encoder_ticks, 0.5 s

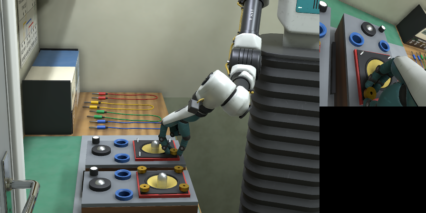R joints 37 -1 53 -37 -99 101, 530 -332 132, 0 0 -100, -24 -97 0, 15, tips 13 31 124, 24 61 125, 6 61 125, -10 41 57, -22 41 51. Torso joints 452. Base. Camera 1743 -95 697, -92 -21 -34, -24 97 4
2473,2041,2654,1629,924,3203,15,13,31,124,24,61,125,6,61,125,-10,41,57,-22,41,51,452,0,0,2048

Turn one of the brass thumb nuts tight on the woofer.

2299,2078,2949,1736,1141,2668,24,14,26,123,24,66,125,6,67,125,-10,41,58,-22,41,53,452,0,0,2048
